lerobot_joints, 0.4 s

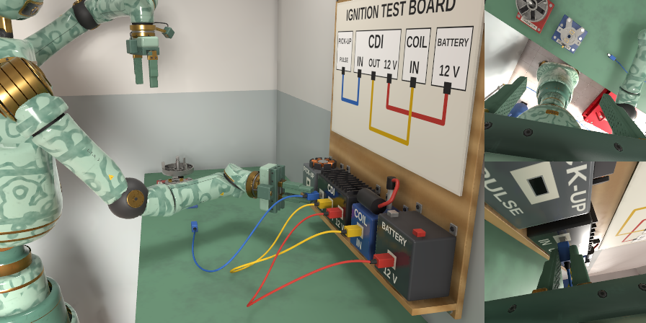R joints 39 10 -12 63 -51 -84 21, 631 -453 935, 43 -90 0, 0 0 100, 15. L joints 132 12 -96 92 -92 110 -137, 412 -1 1177, 0 0 -100, 0 -100 0, 110. Torso joints 318. Base. Camera -9 -1231 1291, 49 83 -26, 86 -51 -1
{"right_j1.pos": 39.3, "right_j2.pos": 9.6, "right_j3.pos": -11.7, "right_j4.pos": 62.9, "right_j5.pos": -50.9, "right_j6.pos": -83.8, "right_j7.pos": 21.3, "right_grip.pos": 14, "left_j1.pos": 131.7, "left_j2.pos": 11.5, "left_j3.pos": -96.3, "left_j4.pos": 91.7, "left_j5.pos": -92.3, "left_j6.pos": 109.8, "left_j7.pos": -137.1, "left_grip.pos": 100, "t1.pos": 317.8, "forward.pos": 0.0, "left.pos": 0.0, "turn_left.pos": 0.0}

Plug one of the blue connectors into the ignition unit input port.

{"right_j1.pos": 42.2, "right_j2.pos": 9.6, "right_j3.pos": -12.2, "right_j4.pos": 57.9, "right_j5.pos": -51.5, "right_j6.pos": -82.4, "right_j7.pos": 22.9, "right_grip.pos": 0, "left_j1.pos": 131.6, "left_j2.pos": 11.3, "left_j3.pos": -96.5, "left_j4.pos": 91.1, "left_j5.pos": -92.4, "left_j6.pos": 109.9, "left_j7.pos": -137.5, "left_grip.pos": 100, "t1.pos": 317.8, "forward.pos": 0.0, "left.pos": 0.2, "turn_left.pos": 0.0}
